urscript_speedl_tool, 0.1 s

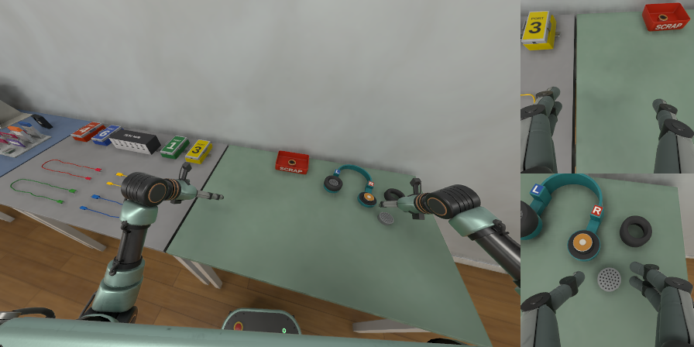R 504 567 354, 15 86 48, 99 -9 -14, 63, tips 0 -41 145, 12 39 146, -12 40 146. L -209 509 384, 24 78 57, 92 0 -39, 126, tips 0 75 145, 12 -74 147, -12 -74 147. Base. Camera 1462, 0 74 68, 100 0 0

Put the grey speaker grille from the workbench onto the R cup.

speedl(in_tool([0.006, 0.006, 0.014, 0.00, 0.00, 0.00]), a=5) # right
rq_move(126) # right
set_thumb([0.000, 0.000, 0.000]) # right
set_index([0.000, 0.000, 0.000]) # right
set_middle([0.000, 0.000, 0.000]) # right
speedl(in_tool([0.008, 0.002, 0.012, 0.00, 0.00, 0.00]), a=5) # left
rq_move(0) # left
set_thumb([0.000, 0.000, 0.000]) # left
set_index([0.000, 0.000, 0.000]) # left
set_middle([0.000, 0.000, 0.000]) # left
set_base([0.006, -0.008, 0.02])
